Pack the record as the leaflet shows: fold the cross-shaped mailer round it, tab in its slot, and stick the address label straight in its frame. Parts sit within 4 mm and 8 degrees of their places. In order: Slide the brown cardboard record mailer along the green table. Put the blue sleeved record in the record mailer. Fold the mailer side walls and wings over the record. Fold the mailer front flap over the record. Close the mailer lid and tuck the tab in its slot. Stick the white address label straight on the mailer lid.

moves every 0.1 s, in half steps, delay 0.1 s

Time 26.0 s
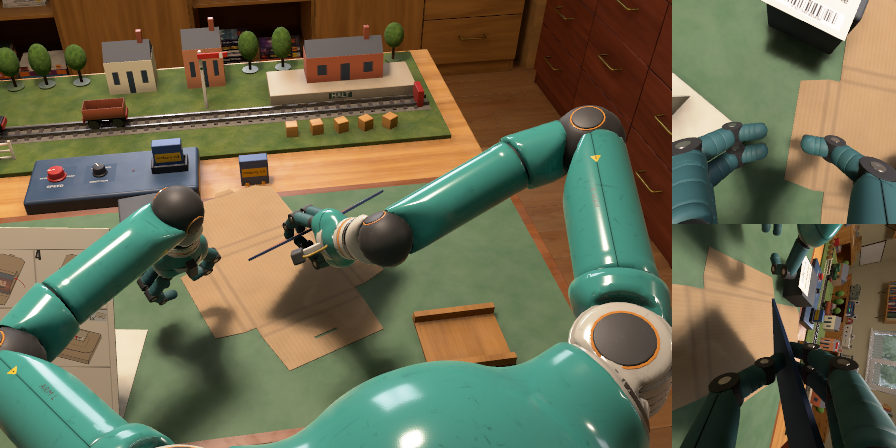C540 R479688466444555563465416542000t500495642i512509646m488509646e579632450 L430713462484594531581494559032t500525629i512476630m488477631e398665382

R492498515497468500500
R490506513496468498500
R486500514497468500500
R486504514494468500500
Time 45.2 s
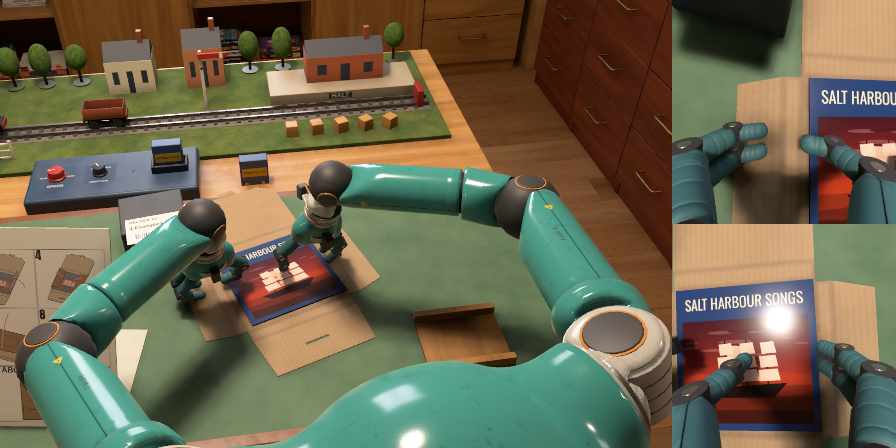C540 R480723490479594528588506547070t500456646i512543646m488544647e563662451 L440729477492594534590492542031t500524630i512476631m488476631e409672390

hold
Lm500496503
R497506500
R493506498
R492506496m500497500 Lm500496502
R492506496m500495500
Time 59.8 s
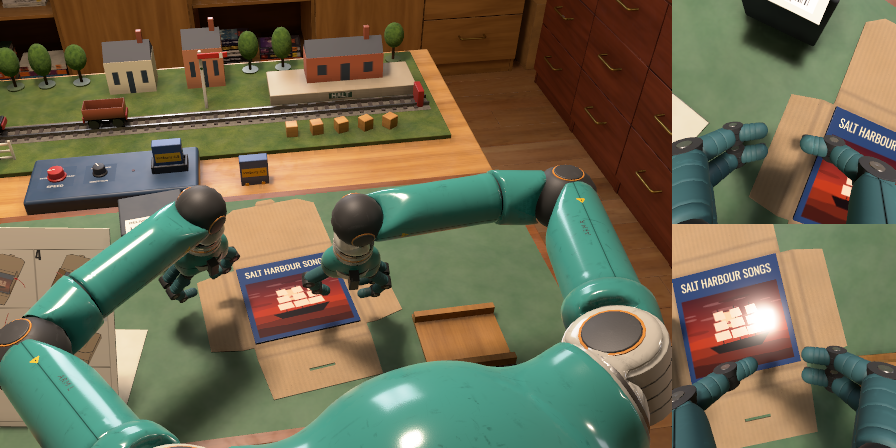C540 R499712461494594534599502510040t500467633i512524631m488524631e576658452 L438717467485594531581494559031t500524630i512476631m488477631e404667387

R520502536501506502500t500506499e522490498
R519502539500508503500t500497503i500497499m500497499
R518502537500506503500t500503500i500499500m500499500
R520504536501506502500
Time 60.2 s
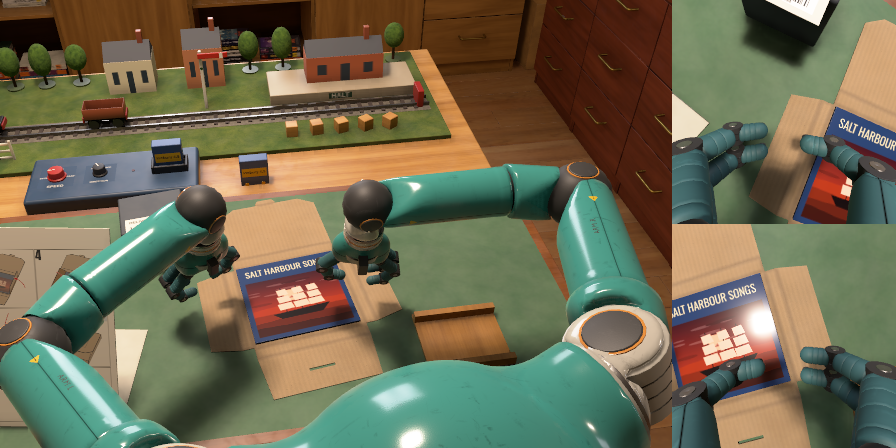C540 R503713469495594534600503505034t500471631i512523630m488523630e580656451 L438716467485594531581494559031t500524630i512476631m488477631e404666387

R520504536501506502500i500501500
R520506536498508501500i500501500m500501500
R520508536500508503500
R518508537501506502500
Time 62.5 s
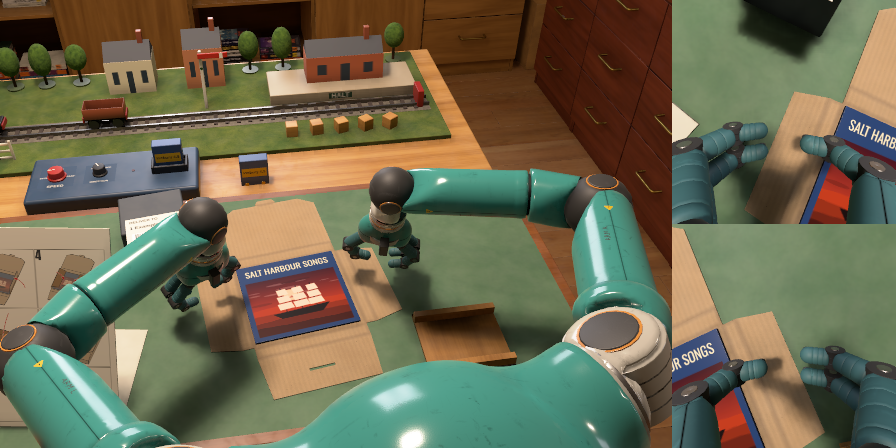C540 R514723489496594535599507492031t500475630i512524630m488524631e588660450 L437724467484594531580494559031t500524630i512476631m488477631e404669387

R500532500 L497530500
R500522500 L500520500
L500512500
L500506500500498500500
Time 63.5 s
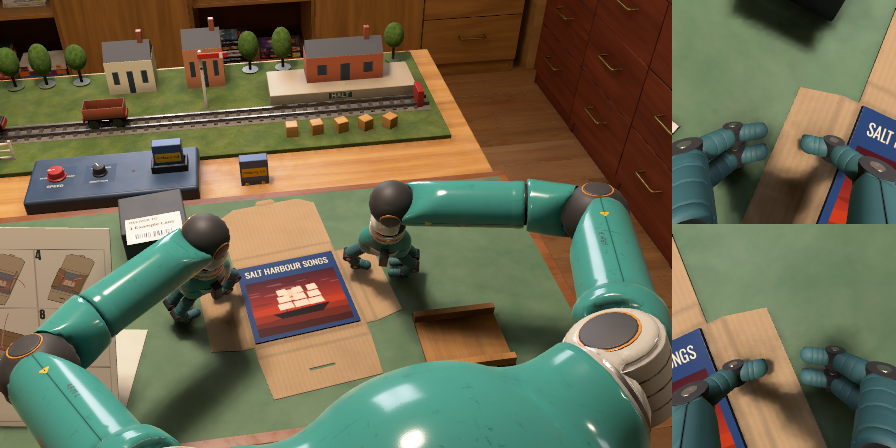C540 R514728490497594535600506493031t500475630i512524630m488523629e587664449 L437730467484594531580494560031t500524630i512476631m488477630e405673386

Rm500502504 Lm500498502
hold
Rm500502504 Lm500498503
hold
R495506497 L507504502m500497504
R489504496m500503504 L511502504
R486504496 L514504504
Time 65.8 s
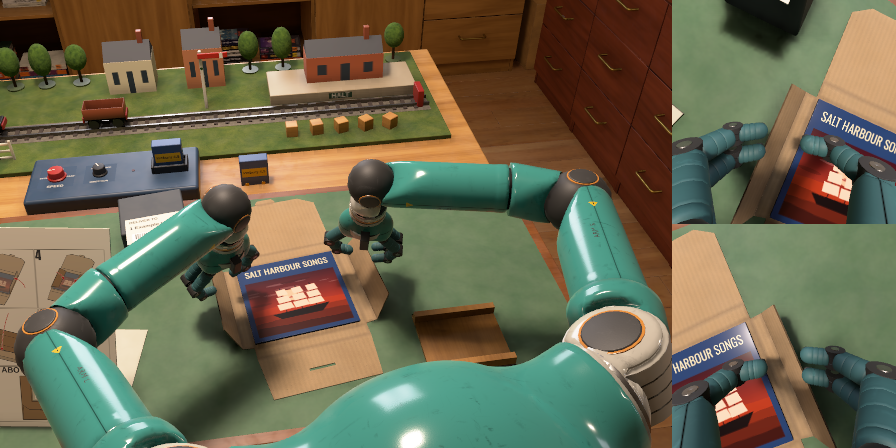C540 R504716487496594535600506493031t500475629i512524630m488523629e581659451 L447718470484594531580494560031t500524630i512476631m488476629e410668392

R468496487501486523500m500494499 L532498507511516483500m500507498
R474500488502482524500m500497500 L527502504513518481500m500504500e481526477
R479506491501482520500m500499501 L524506504513518484500m500502501
R492522496500488506500m500500501 L508522501505512496500m500500501
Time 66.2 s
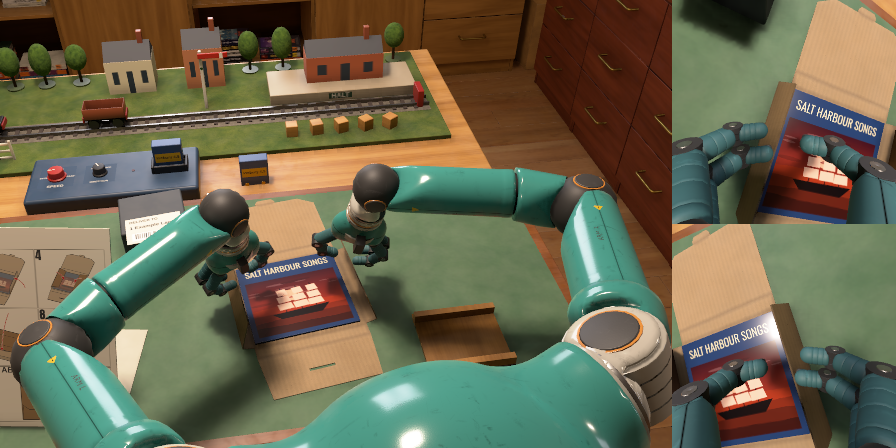C540 R498716484479591534598521504028t500475630i512524630m488518628e583661451 L454718471499592539585480549028t500524630i512476631m488483628e409671390

R507536502499494490500m500501501 L493536498496506508500m500498501
R515542503500496484500m500503502 L486542496492504512500m500497502
R517538504501496483500m500504502 L483538496490504513500m500496502
R513534503501494486500m500504502 L488534495492506512500m500496502
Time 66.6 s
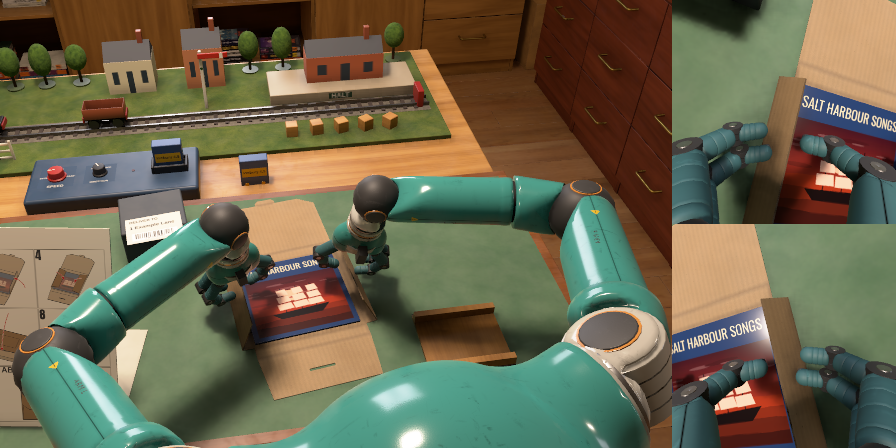C540 R499723484483593533598515510029t500475630i512524630m488520629e583664450 L452725470496593537588486545029t500524630i512476631m488480629e409673389

R506526500501492492500 L495526497496508508500
R502518499500492494500m500501501 L499516498498508504500m500498501
R499508498500492497500 L503508500500508503500
R499504498500494500500 L503504500500506500500
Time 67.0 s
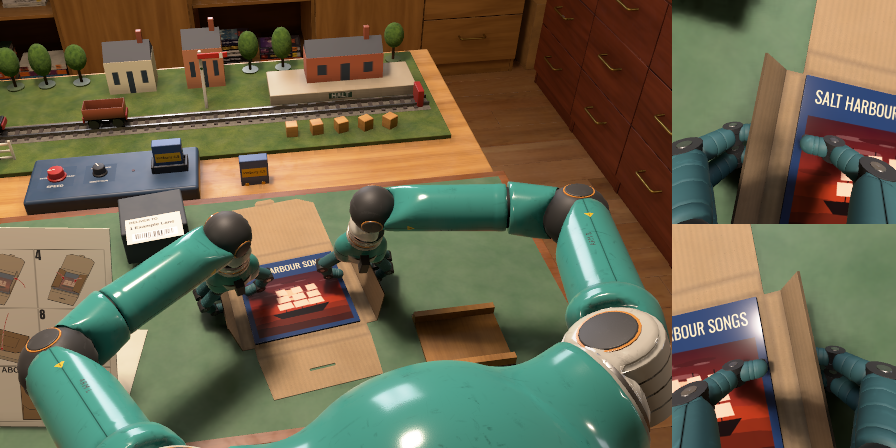C540 R501728484487593533598508515031t500475629i512524630m488524631e581665450 L451729470493594534591492540031t500524630i512476631m488476630e410674390

hold
L500504500500500500500
hold
R497502500e498494501
R493502495 L507504499i500501499m500500501
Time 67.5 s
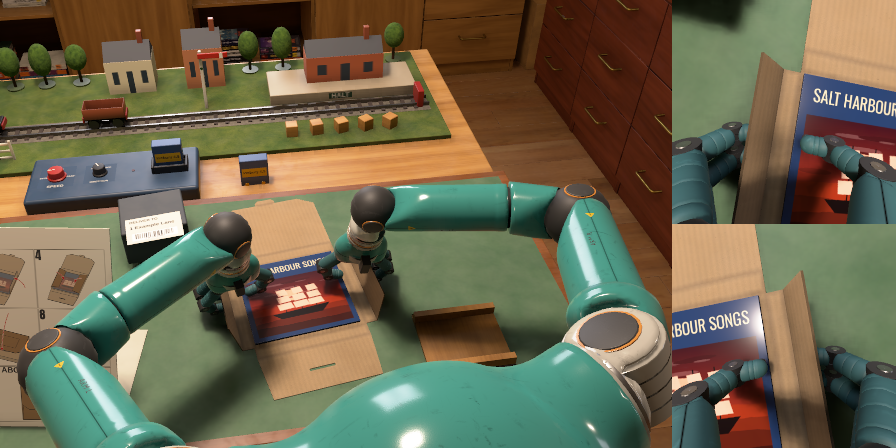C540 R501728484486593533598508517031t500475629i512524630m488524630e582665450 L451729470494594535592492538032t500524630i512476631m488476630e409674390

R488504492 L513502500
R485504492i500499500 L513502500
R488502495 L511504501m500502501
R491502495498498501500 L510504502i500502500
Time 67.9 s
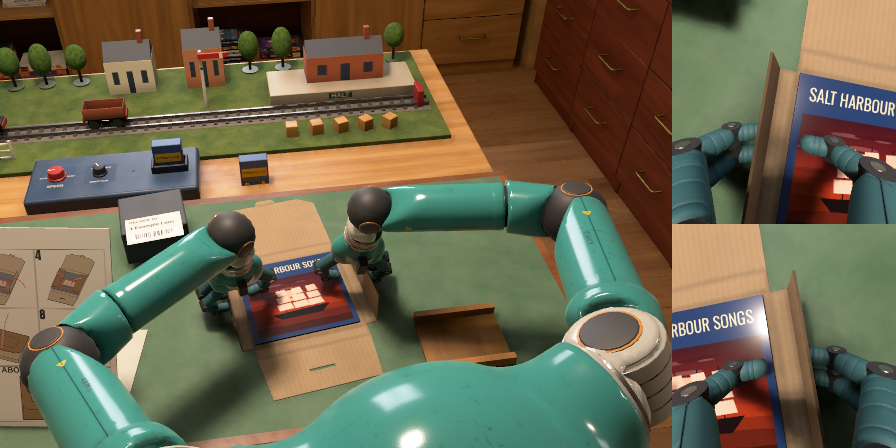C540 R499728484487593533598508517033t500475629i512524631m488526631e580664451 L452729470493594535592492538033t500524630i512476631m488474631e410674390

R491502495498496501500m500496500 L510504502m500504501
R491500495501494502500i500498500m500494500
R491500495501494502500 L508506501m500506500
R492498496498494501500m500492499
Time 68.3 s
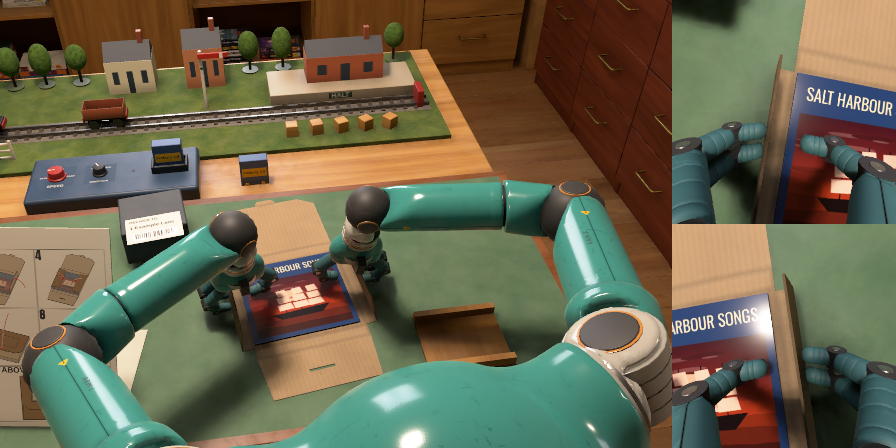C540 R498727483486594532598508520034t500475629i512525631m488528632e580664451 L453729470493594534592493538033t500524630i512476631m488473631e411674391

R492496496498494501500i500497499 Li500503499m500507499
R491494495m500491498 Lm500508499
R489494496500494503500i500496498m500490497
R489494496500492503500m500489496 L508504501m500508499
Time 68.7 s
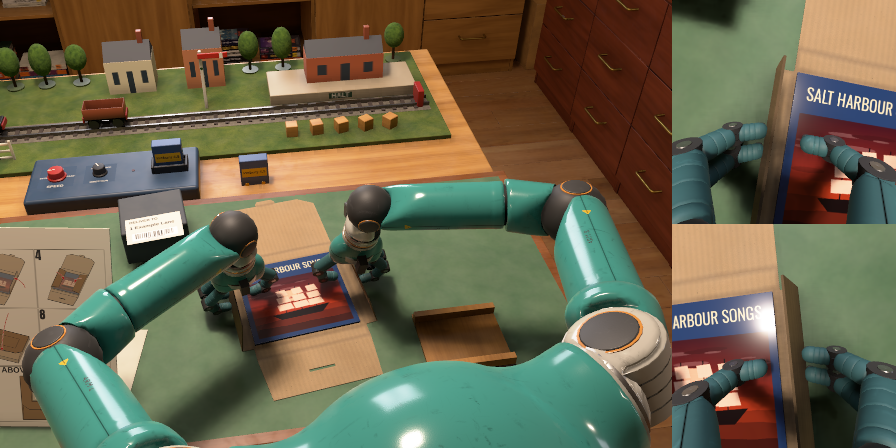C540 R498727483485594532597507524034t500475629i512525632m488528632e580664451 L453729470493594534592493538033t500524630i512477631m488473631e411674391

R488492495501494502500m500488496 Lm500509499
R486492493501494502500i500495498m500488495
R484492493500494503500m500487495 Lm500510499
R482492494500494503500m500486494
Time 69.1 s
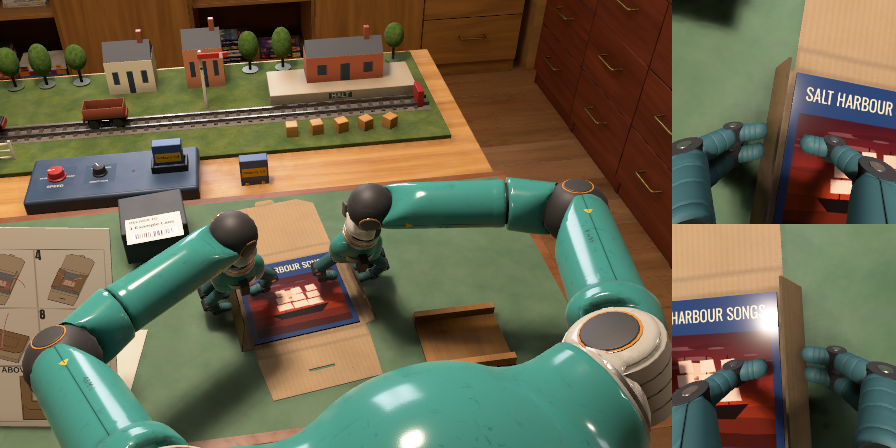C540 R498726482484594531596507528034t500475629i512525631m488528632e581663451 L453729470493594534592493538032t500524630i512477631m488474631e411674391

R482494494i500495498 Lm500511498
R482496494m500485494
R484498493m500485494 Li500501499m500512497
R488504495m500485494
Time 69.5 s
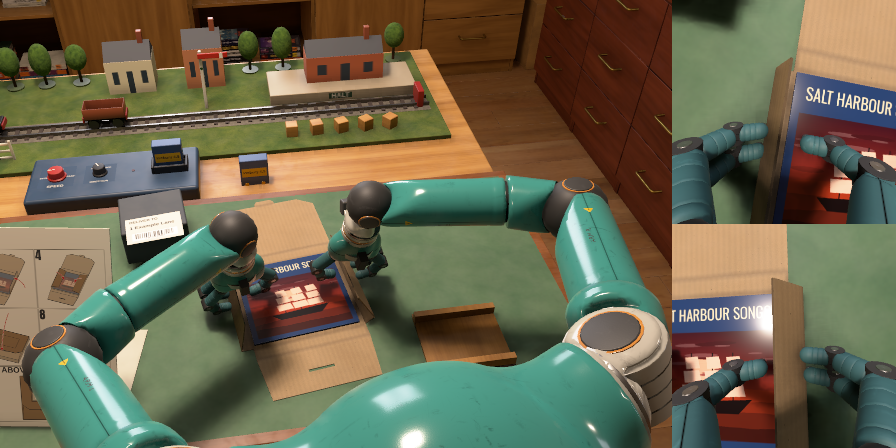C540 R497724482483593531595507531032t500475629i512523630m488527631e580663451 L453729470493594534592493538032t500524630i512477631m488474631e411674391

R497510497i500499500m500486495 Lm500512497
R502514499i500502501 L508504501i500500501m500512497
R503516500499500498500i500503501m500494499 L506504500i500499501
R499518498500502497500i500503501m500497501
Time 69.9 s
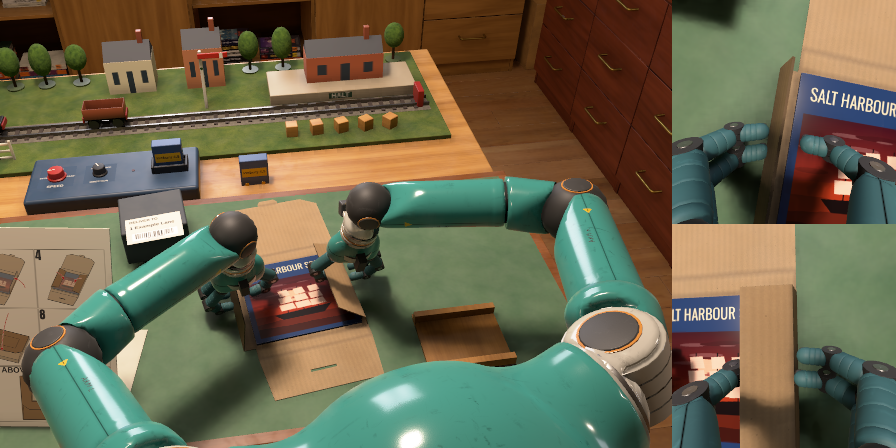C540 R496725482482593531595508531026t500475630i512520629m488516626e580663451 L453729470493594534592493538030t500524630i512478630m488478631e411674391

R496516498502502496500m500500502
R489512496m500501504 Lm500508498
R482508494m500502503 Lm500507498
R479506494m500501503 L510502502
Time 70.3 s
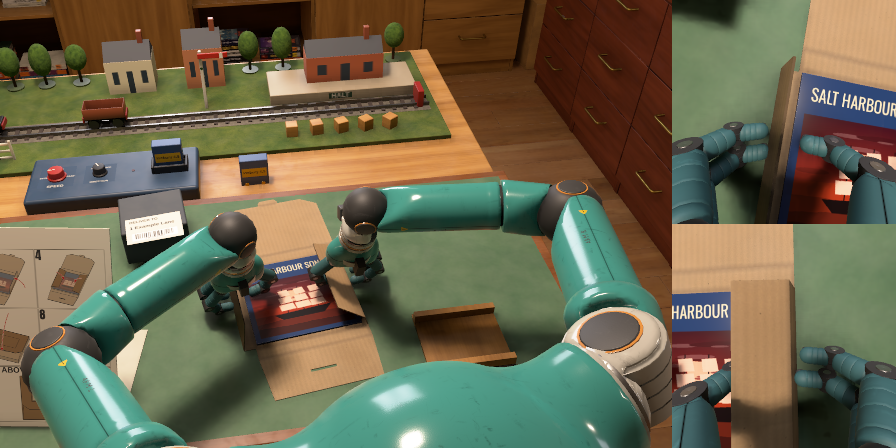C540 R496727482485594531595505531028t500475630i512523630m488519628e579664451 L453729470493594534592493538030t500524630i512477631m488478630e411674391

R478504495 L513502503m500506498
R481504495 L513502503
L513502503500502497500
Ri500497499m500492499 L513500503500504497500
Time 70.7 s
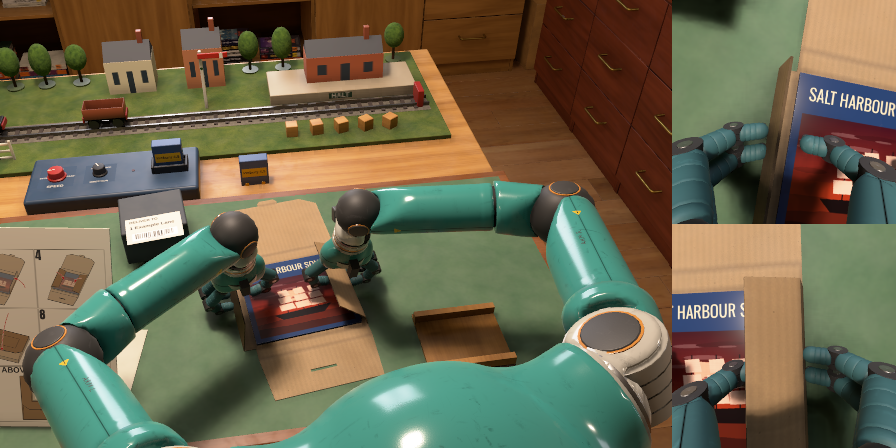C540 R494728481486594532595504530034t500475629i512526631m488528631e576664451 L453729470493594534592493538031t500524630i512477631m488476631e411674391

Ri500496499m500491499 L514498501502506499500
Ri500495499m500490499 L515496503500506500500
Rm500489498 L514496504499506498500
Ri500494499m500488498 L514496504500506497500m500511496
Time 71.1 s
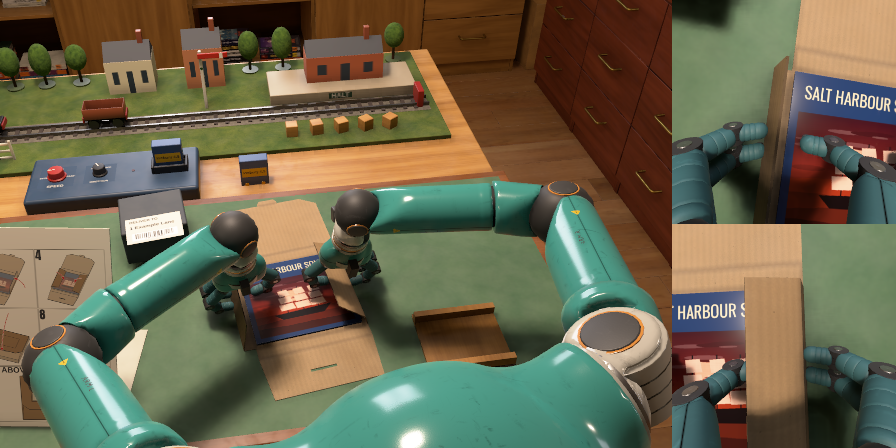C540 R494728481486594532595504530035t500475629i512526631m488528631e576664451 L454729470494594534594493535032t500524630i512476631m488474632e411674391

L514494501502506499500
Ri500493499m500487498 L515494503502506499500m500513495
Ri500493498m500487497 L515494503500506497500i500501499
Rm500486497 L517494504500506497500i500502499m500514494
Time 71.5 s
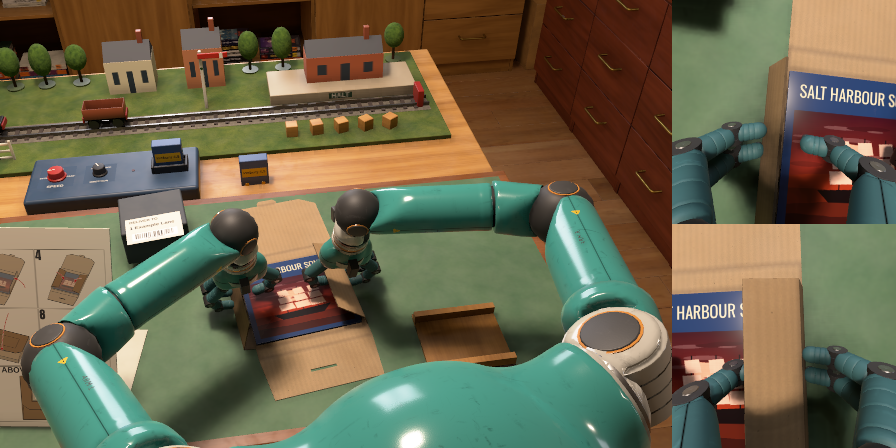C540 R494728481486594532595504530034t500475629i512525631m488527631e576664451 L455728470495594535595493531034t500524630i512475631m488473632e411673391

L518492503500506497500m500515494
Ri500493498m500486496 L519494505502506496500m500516493
Rm500485496 L519496505i500503499m500517493
R489504496 L519498505500504497500i500503499m500518493
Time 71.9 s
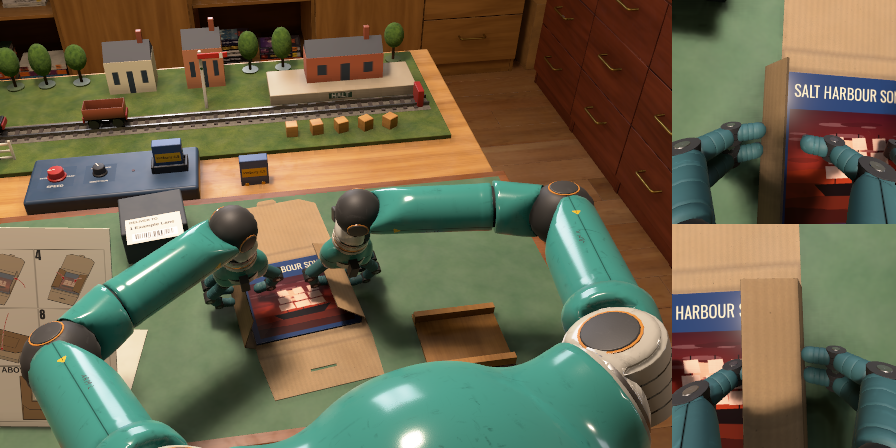C540 R494728481486594532595504530033t500475630i512524631m488526631e576664451 L455726470497594535596493527034t500524630i512475631m488472632e410673391

L519500505i500503499m500518493
Ri500494497m500485495 Li500501500m500517493
Li500499500
Rm500490496 Lm500509496
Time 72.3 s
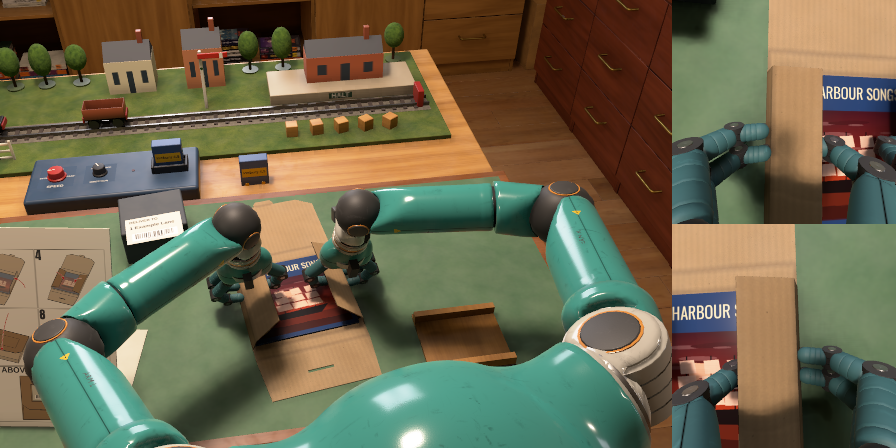C540 R494728481485594532595505530028t500475629i512520630m488521631e576665451 L457726470498594534597493525028t500525630i512478630m488481628e411672392

Ri500499499 Lt500500499m500507497
Ri500501500m500492496 Lm500505499
Rm500494497 Lm500501502
Ri500502501 Lm500499503
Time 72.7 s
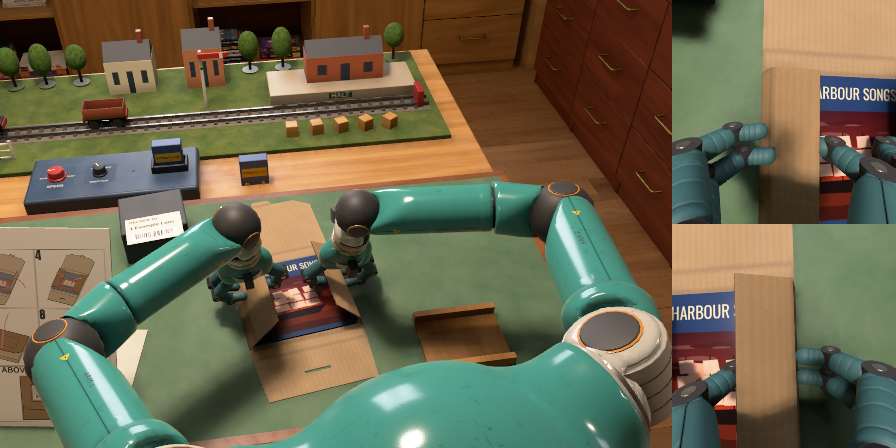C540 R494728481485594531595505531027t500476629i512519629m488519630e576665451 L457726470499594535597492525027t500525630i512477630m488486625e411672392

Ri500503501m500495497 Lt500499499m500497504
R496502498t500499501i500503501m500496497 Lm500496505
Rm500497497 Lm500494505
Rm500497498 Lm500493506
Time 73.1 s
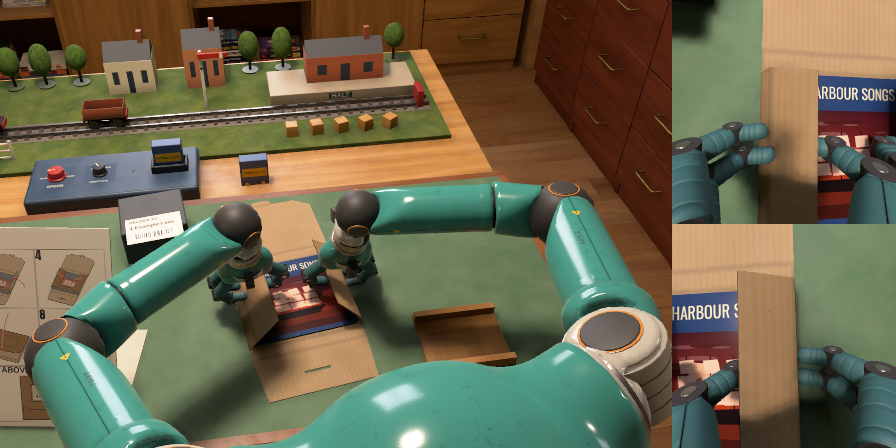C540 R494728481485594531595505531028t500476629i512522630m488520630e576665451 L458725470499594535597492525028t500525630i512477630m488484626e411672392

Ri500501501m500498499 Lm500492506
Rt500499502 Lt500499499m500491506
Rm500498499 Lm500492505
Rm500498499 Lt500499499m500493504
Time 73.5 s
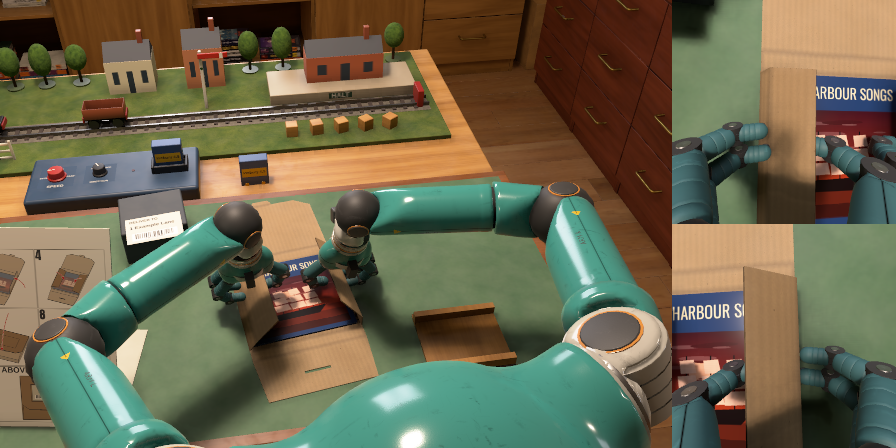C540 R494728481485594531595505531029t500476629i512523630m488521630e576665451 L458725470499594535597492525030t500525629i512477630m488479630e412672392

Rm500498499
Rt500498501m500498499 Lm500493504
Rm500499499 Lt500499500
L495504494502500496500
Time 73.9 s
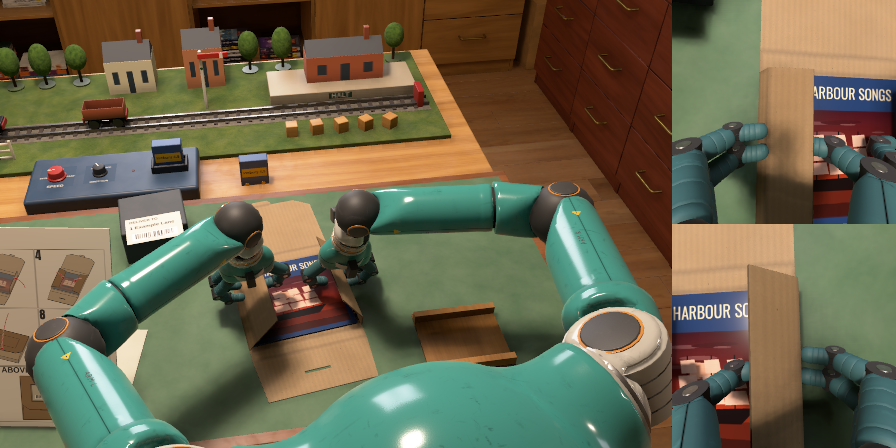C540 R493728481484594531595506531029t500476629i512524631m488522630e576665451 L458725471499594535597492525030t500524629i512477630m488478630e412672392

R503502500 L488496476506504485500m500493504
R506502500t500498502m500499500 L482490460506508476500t500500501
R507502502 L484486456508510472500t500501501m500497502
R507502502 L495476460510512471500m500503498
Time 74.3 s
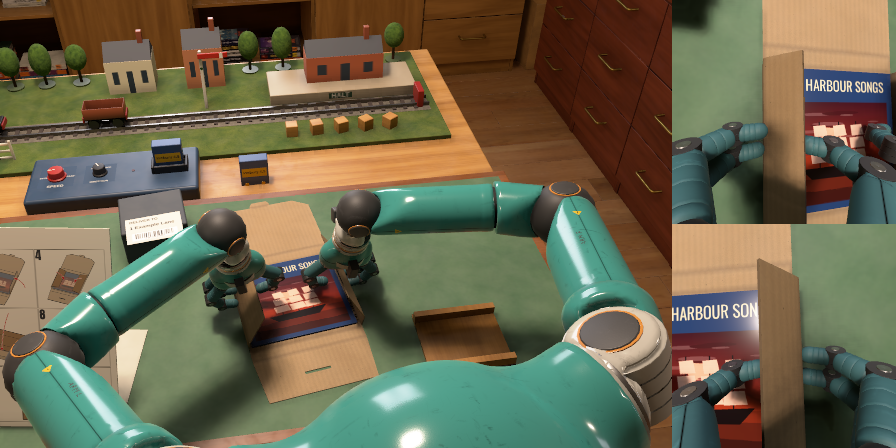C540 R494728481484594531595506531031t500475630i512524631m488522630e577665451 L457724466509592537596482522032t500524629i512477630m488472634e405673386

Rt500500501i500499499 L505474459508512470500m500505497
Rm500501500 L515476462508512470500
Rt500501500 L520484468507510474500
Rm500501501 L523490475505508481500
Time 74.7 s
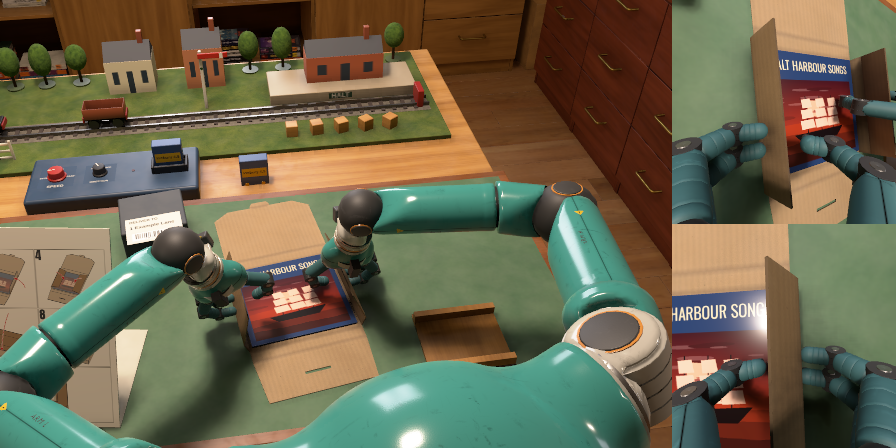C540 R494728481484594531595506531032t500474630i512524631m488522630e577665451 L458718457532585542591460511032t500525630i512477630m488475631e395676373

Rt500501500 L524496482504504489500
Rt500502500 L525502489500502497500
L523506499497498505500
L521512506496494514500m500501500
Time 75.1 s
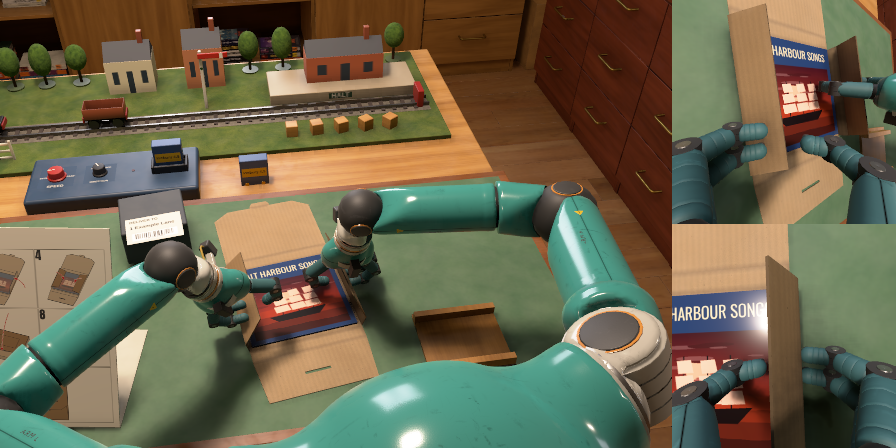C540 R494728481484594531595506531032t500475630i512524630m488523631e577665451 L463717453542580543587451507032t500525630i512477630m488476631e393678369

Rt500501500i500499500 L518516506494492521500m500501500
Rm500501500 L515518506492492522500m500501500
L512520508492490525500
L509522508493490526500m500501500
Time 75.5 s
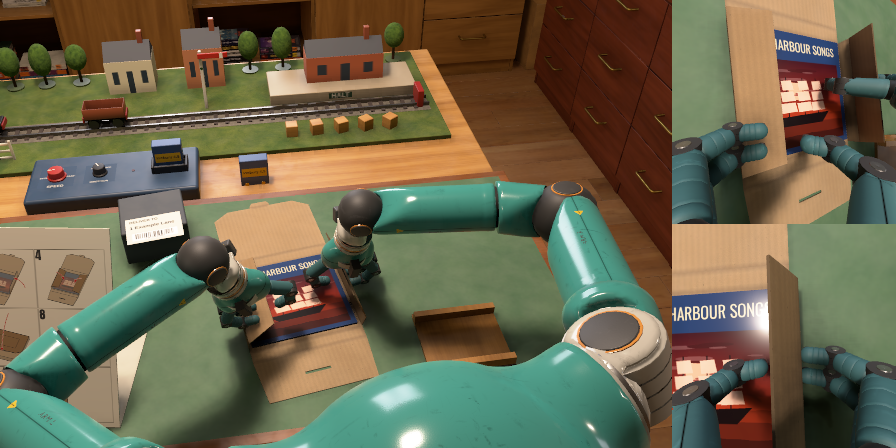C540 R495728481484594531595506531030t500476630i512524631m488523631e577665451 L467720454528587541592464513031t500525630i512477630m488477631e398677377

L509520505493490526500
L508518504492490522500m500499500
L508514504494494515500
L508510504498496510500
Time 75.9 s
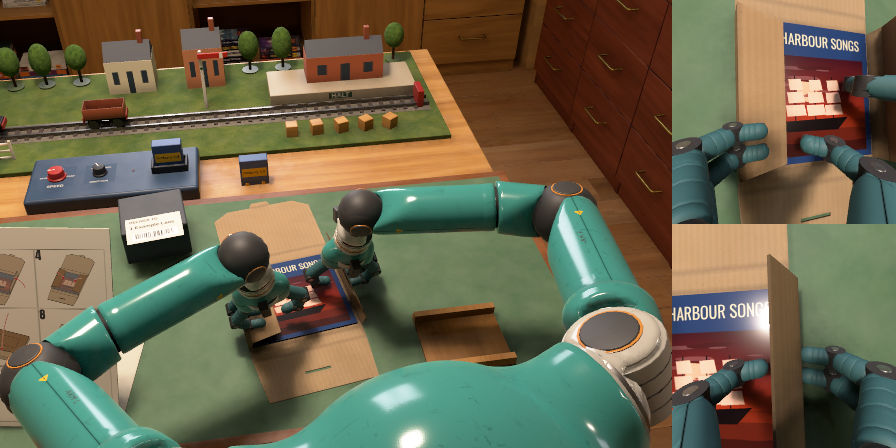C540 R495728481485594531595505530030t500476630i512524631m488523630e577665451 L469724455508592537596483522030t500525630i512477630m488478630e406676386

hold
hold
Rt500499500 Lm500499501
Rm500501500
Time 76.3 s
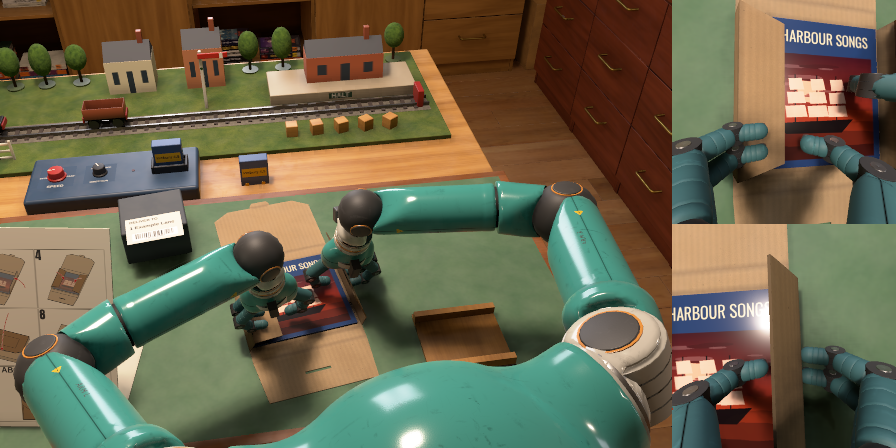C540 R495728481485594531595505531030t500476630i512524631m488523630e577665451 L470725455503593536596487524031t500525630i512477630m488477630e409676388

R501500502t500493500i500505499m500507500
R503490503498498504500t500492500i500506499m500509500
R501478504498496510500t500491501i500506500m500510500
R498472504496494511500t500493503i500508503m500508503
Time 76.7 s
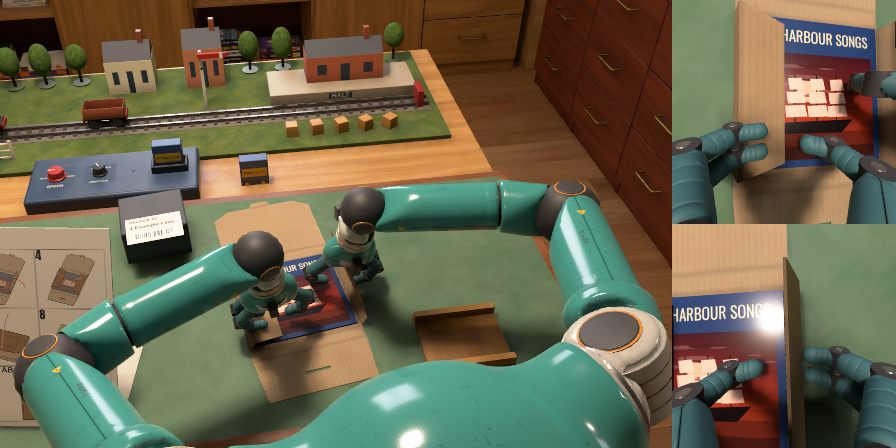C540 R495726482482594530595508531042t500470629i512528630m488529630e578664451 L470725455504593536596487524031t500525630i512477630m488477630e409676388

R497472505496494511500t500497501i500505502m500503502
R492472506497496513500t500496506i500510510m500507510 Lm500499501
R492472506497496513500t500497506i500507509
R491472508496494514500t500489513i500507511m500506511
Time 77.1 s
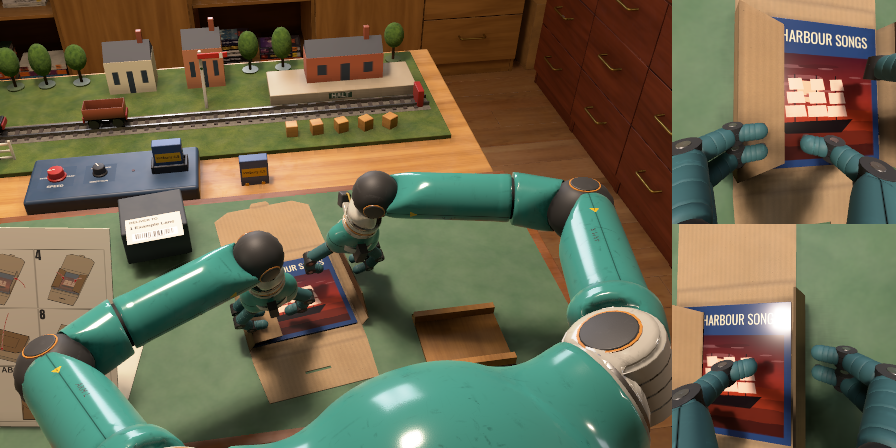C540 R494720483473592527592517535056t500464634i512537637m488538637e582662451 L470725455504593536596487524031t500525630i512477630m488477630e409676388

R489472509496494514500t500496506i500502504m500502504
R486474512494494515500t500492506i500509505m500509505
R483474511494494518500t500498502i500503503m500502503
R481472508494494521500t500490503i500510503m500510503 Lm500498501
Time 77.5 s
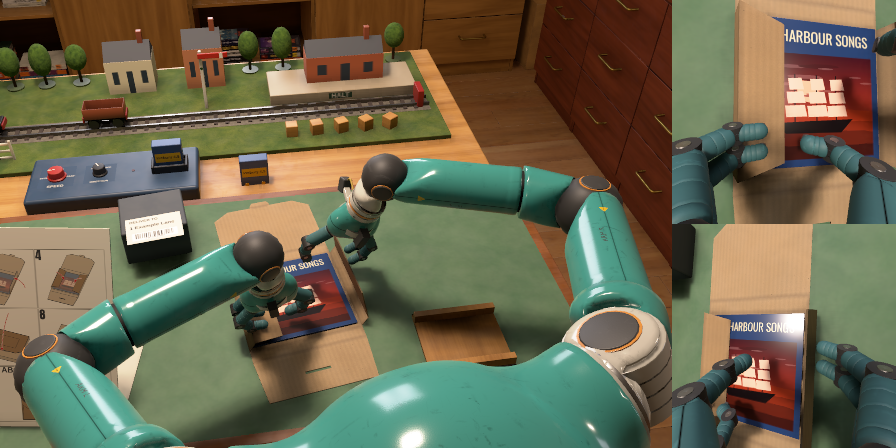C540 R491714484461589522588528538073t500455644i512545645m488545645e585661450 L470725455504593536596487524031t500525630i512477630m488477630e409676388

R478474505494492521500t500499501i500500501m500500501
R474476501494492518500t500491500i500508500m500508500
R475478495494494515500t500493500i500507500m500506500
R476482494497496513500t500485500i500515500m500517500
